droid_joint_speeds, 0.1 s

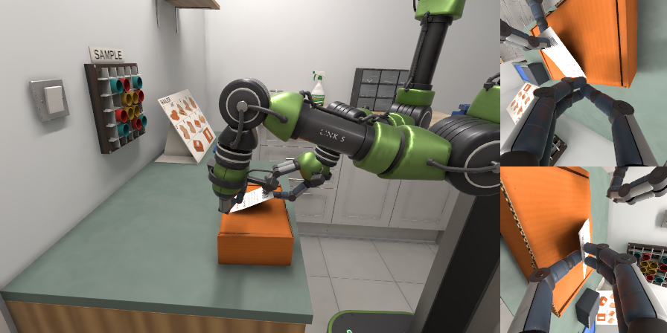R joints -38 -4 106 -11 -87 37, 514 -2 942, 85 0 -53, 53 0 85, 0, tips 0 -9 145, 12 8 146, -12 8 147. L joints -6 19 87 -2 -94 -100, 601 84 962, 0 -61 -79, 34 74 -58, 0, tips 0 4 144, 12 -5 146, -12 -5 146. Torso joints 720. Base. Camera 570 578 1240, -1 -93 -38, -100 -1 3

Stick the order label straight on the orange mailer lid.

[0.02, 0.00, -0.03, 0.03, 0.00, -0.02, 0.99, 0.000, 0.000, 0.000, 0.000, 0.000, 0.000, 0.000, 0.000, 0.000, 0.00, 0.00, 0.00, 0.00, 0.00, 0.00, 1.00, 0.000, 0.000, 0.000, 0.000, 0.000, 0.000, 0.000, 0.000, 0.000, 0.000, 0.000, 0.000, 0.00]
